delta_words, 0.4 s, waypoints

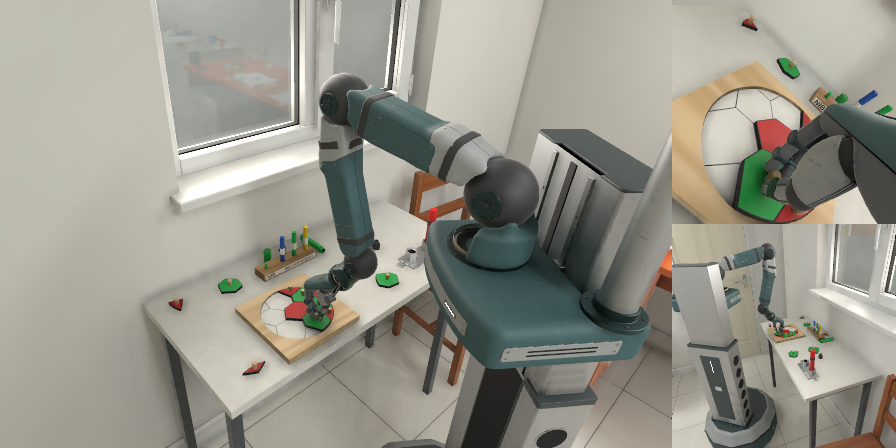R -17 814 887, -2 100 -5, -72 2 70, 5, tips 15 33 125, 24 53 126, 7 53 125. Base. Camera 859, 2 52 85, 100 -4 0

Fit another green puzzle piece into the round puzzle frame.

R down 5 away 1 tipaway 0 close 5t500504498i499498499m500498499 B500500500
